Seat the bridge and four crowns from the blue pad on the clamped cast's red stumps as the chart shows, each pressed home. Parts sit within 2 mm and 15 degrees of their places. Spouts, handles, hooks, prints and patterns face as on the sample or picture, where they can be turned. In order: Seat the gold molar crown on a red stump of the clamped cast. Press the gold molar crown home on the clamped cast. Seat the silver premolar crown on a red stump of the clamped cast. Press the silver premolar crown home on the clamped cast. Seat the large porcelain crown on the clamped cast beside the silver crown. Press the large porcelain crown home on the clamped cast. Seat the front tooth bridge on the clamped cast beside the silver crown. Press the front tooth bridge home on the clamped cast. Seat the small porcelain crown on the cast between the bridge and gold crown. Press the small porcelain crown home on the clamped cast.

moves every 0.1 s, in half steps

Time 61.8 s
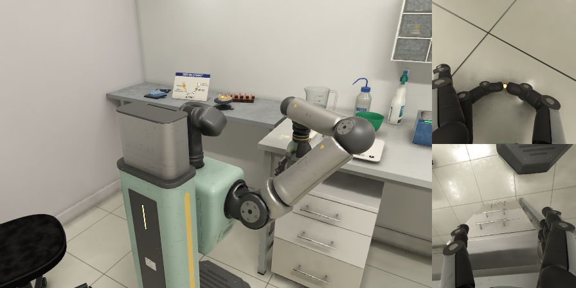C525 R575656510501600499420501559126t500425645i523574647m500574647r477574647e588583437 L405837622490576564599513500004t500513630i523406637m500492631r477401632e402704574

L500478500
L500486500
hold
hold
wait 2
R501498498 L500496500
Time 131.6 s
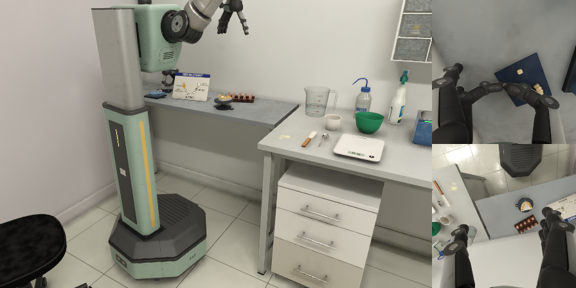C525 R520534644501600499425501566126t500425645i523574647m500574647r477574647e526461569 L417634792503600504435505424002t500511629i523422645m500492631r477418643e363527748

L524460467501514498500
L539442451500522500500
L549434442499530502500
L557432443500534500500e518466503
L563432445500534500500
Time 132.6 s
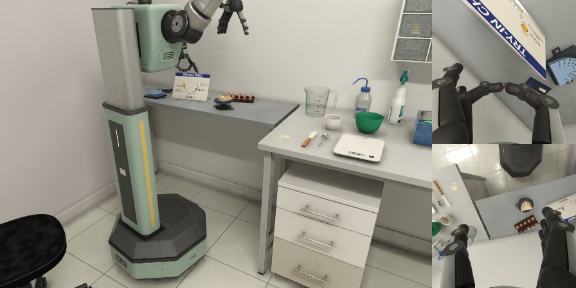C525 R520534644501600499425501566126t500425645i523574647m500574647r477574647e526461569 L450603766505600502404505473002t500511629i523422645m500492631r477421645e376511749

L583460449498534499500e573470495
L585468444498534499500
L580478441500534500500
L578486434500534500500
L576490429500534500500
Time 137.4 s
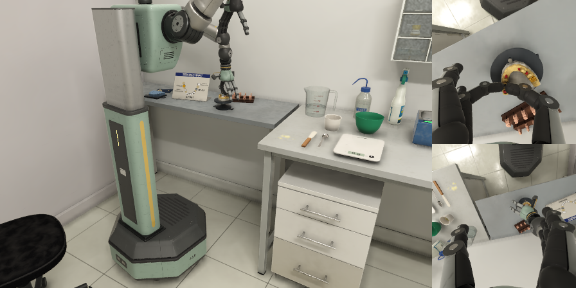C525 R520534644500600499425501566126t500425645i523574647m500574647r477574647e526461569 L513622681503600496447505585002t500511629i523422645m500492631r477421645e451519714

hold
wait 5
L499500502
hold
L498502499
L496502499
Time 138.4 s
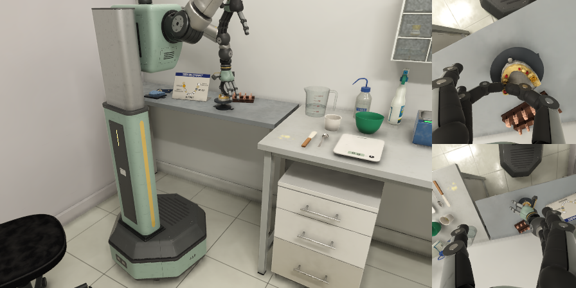C525 R520534644500600499425501566126t500425645i523574647m500574647r477574647e526461569 L513623681503600496447505585002t500511629i523422645m500492631r477421645e451519714

L496502499
L498502499
hold
hold
hold
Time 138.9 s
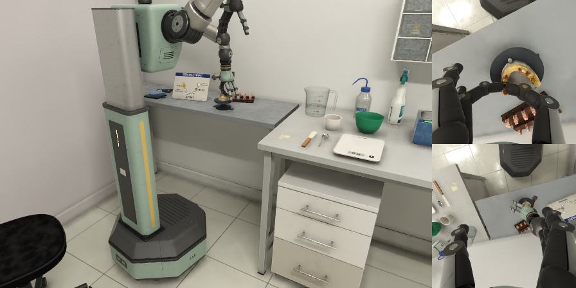C525 R520534644501600499425501566126t500425645i523574647m500574647r477574647e526461570 L513623681503600496447505585002t500511629i523422645m500492631r477421645e451519714

hold
hold
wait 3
L496502499
L496502500
hold
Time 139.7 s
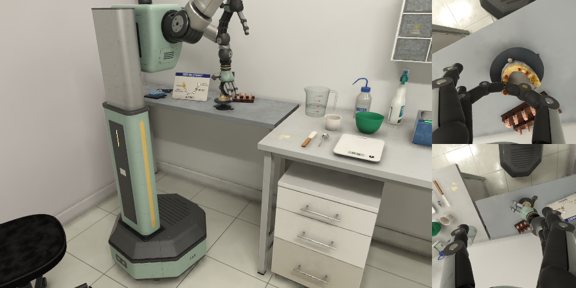C525 R520534644500600499425501566126t500425645i523574647m500574647r477574647e526461570 L513623681503600496447505585002t500511629i523422645m500491631r477421645e451519714

hold
hold
hold
hold
L496500499
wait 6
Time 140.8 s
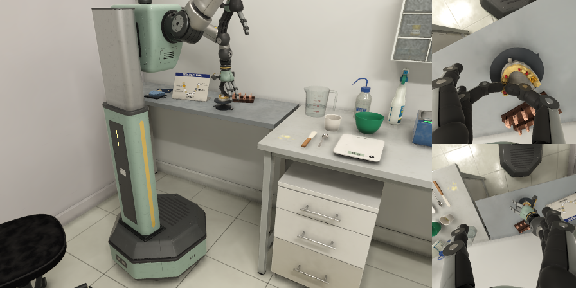C525 R520534644500600499425501566126t500425645i523574647m500574647r477574647e526461570 L513623681503600496447505585002t500511629i523422645m500491631r477421645e451519714

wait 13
L494498498
hold
hold
hold
hold
hold
hold
hold
hold
hold
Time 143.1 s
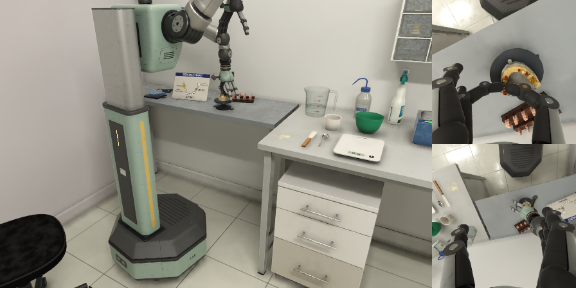C525 R520534644500600499425501566126t500425645i523574647m500574647r477574647e526461569 L513623681503600496447505585002t500511629i523422645m500492631r477421645e451519714

L498500499
hold
L497502501
hold
hold
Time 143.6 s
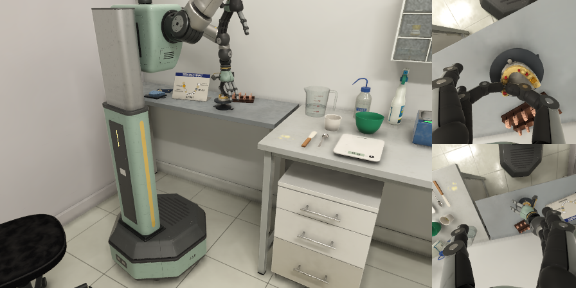C525 R520534644501600499425501566126t500425645i523574647m500574647r477574647e526461569 L513623681503600496447505585002t500511629i523422645m500491631r477421645e451519714

L498500499
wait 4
Lt500498499m500505498
Lt500499500m500501500
Lt500501500m500499500
hold
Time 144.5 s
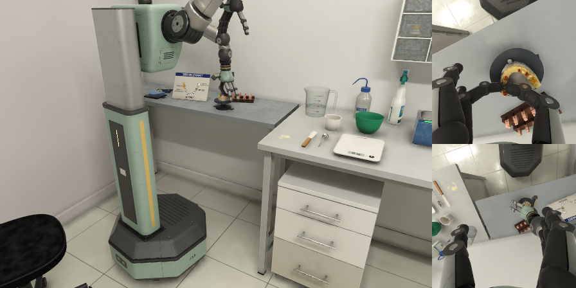C525 R520534644500600499425501566126t500425645i523574647m500574647r477574647e526461570 L513623681503600496447505585002t500511629i523422645m500491631r477421645e451519714

Lt500502500m500498500
Lt500502500i500498499m500497500r500498499
Lt500507501i500495498m500494500r500496498
Lt500508501i500486493r500487492
Lt500505501i500484491r500486492
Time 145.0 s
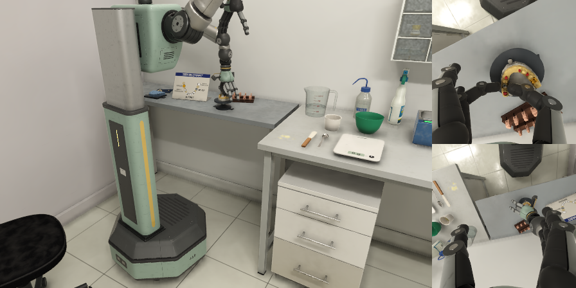C525 R521534644500600499425501566126t500425645i523574647m500574647r477574647e526461569 L513623681503600496447505585012t500516629i523417642m500486631r477417643e451519714

Lt500501500i500487491r500485490
Li500488491r500488491
Lr500492493
hold
Li500497498r500497498
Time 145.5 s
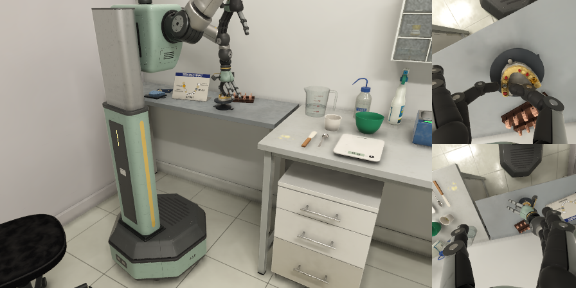C525 R520534644500600499425501566126t500425645i523574647m500574647r477574647e526461569 L513623681503600496447505585015t500517629i523399631m500485631r477399630e451519714

hold
Li500499499
hold
hold
L496494500i500497498
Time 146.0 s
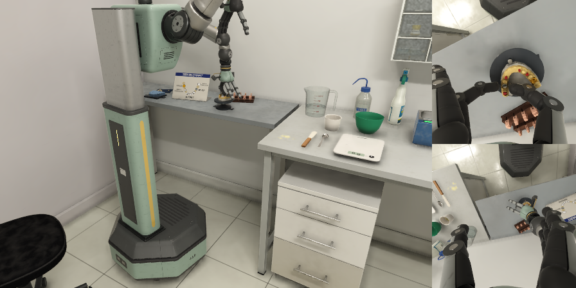C525 R520534644500600499425501566126t500425645i523574647m500574647r477574647e526461569 L513623681503600496447505585015t500517629i523400632m500485631r477398629e451519714

L496492500
L498488499i500498498
L498488499
L500488494
L504492489
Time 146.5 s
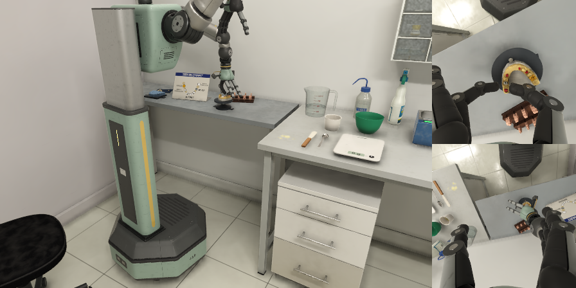C525 R520534644500600499425501566126t500425645i523574647m500574647r477574647e526461569 L513621680503600496447505585015t500517629i523397629m500485631r477398629e451518714

L508496486
L507500488
L504502491
L500504496
L498506499498500499500
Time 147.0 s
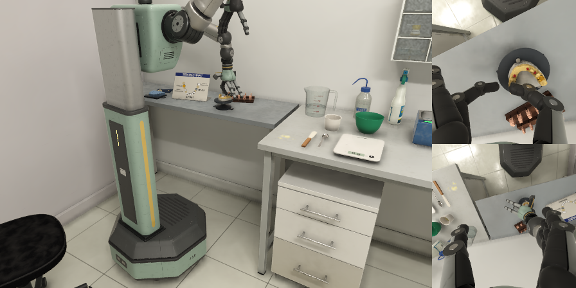C525 R521534644500600499425501566126t500425645i523574647m500574647r477574647e526461570 L515622678503600496447505585015t500517629i523397629m500485631r477398629e453519712

L498508499
L496506500
L496506499
L496508499t500500501
L496508499
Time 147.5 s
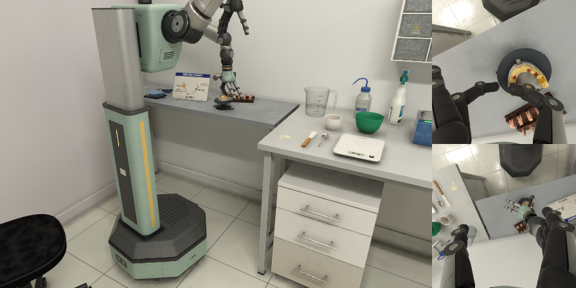C525 R520534644501600499425501566126t500425645i523574647m500574647r477574647e526461570 L515623678503600495447505585014t500516627i523397629m500485631r477398629e453520712

L496510499t500501502
L499512497t500501503
Lt500502504
hold
Lt500503505
Lt500503506
hold
Lt500504507
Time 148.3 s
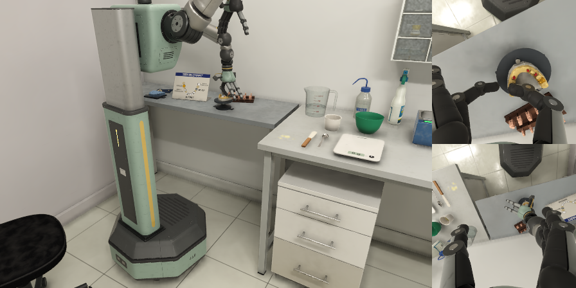C525 R520534644501600499425501566126t500425645i523574647m500574647r477574647e526461570 L515623678503600496447505585013t500516627i523397629m500485631r477398629e453520711

L497508497t500503505
L497498497t500502502i500501501m500503499
L499486497t500501502i500499500m500501500
L499476497t500501502
L495470502t500500501m500499500
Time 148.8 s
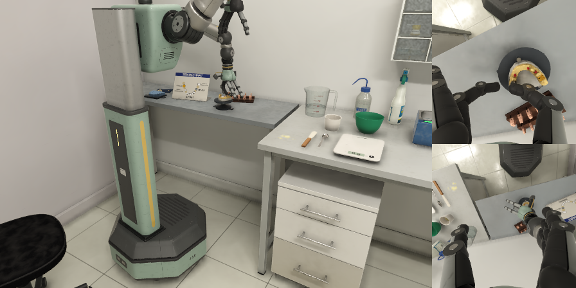C525 R521534644500600499425501566126t500425645i523574647m500574647r477574647e526461569 L516621678503600495447505585013t500517629i523397629m500486631r477398629e452519712

L480468518t500499500e484472517
L467466539
L454462557t500500499
L445460568
L441460578
